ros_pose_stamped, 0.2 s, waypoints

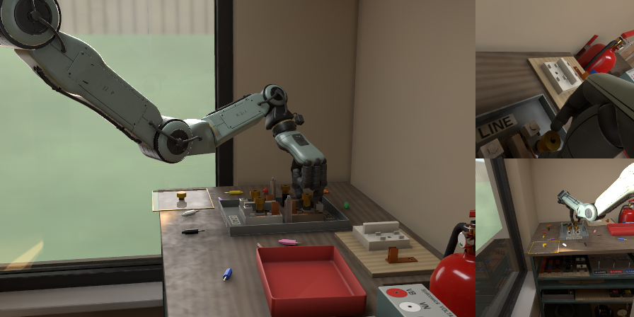R 718 206 77, -1 -1 -100, 44 -90 1, 18, tips 19 30 149, 20 82 150, 8 53 89, -13 48 79. Base. Camera 219 -1144 500, 22 95 -22, 97 -23 0
pose: {position: {x: 0.7176, y: 0.2061, z: 0.0770}, orientation: {x: 0.974, y: 0.228, z: -0.005, w: 0.004}}
gripper: {position: 0.0182}
thumb: {thumb_x: 0.0194, thumb_y: 0.0300, thumb_z: 0.1488}
index: {index_x: 0.0203, index_y: 0.0819, index_z: 0.1497}
middle: {middle_x: 0.0078, middle_y: 0.0528, middle_z: 0.0893}
ring: {ring_x: -0.0134, ring_y: 0.0483, ring_z: 0.0794}
base: {forward: 0.0000, left: 0.0000, turn_left: 0.000}

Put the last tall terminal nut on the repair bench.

pose: {position: {x: 0.7178, y: 0.2070, z: 0.0765}, orientation: {x: 0.974, y: 0.228, z: -0.005, w: 0.004}}
gripper: {position: 0.0181}
thumb: {thumb_x: 0.0194, thumb_y: 0.0299, thumb_z: 0.1488}
index: {index_x: 0.0194, index_y: 0.0820, index_z: 0.1496}
middle: {middle_x: 0.0079, middle_y: 0.0527, middle_z: 0.0889}
ring: {ring_x: -0.0130, ring_y: 0.0481, ring_z: 0.0789}
base: {forward: 0.0000, left: 0.0000, turn_left: 0.001}
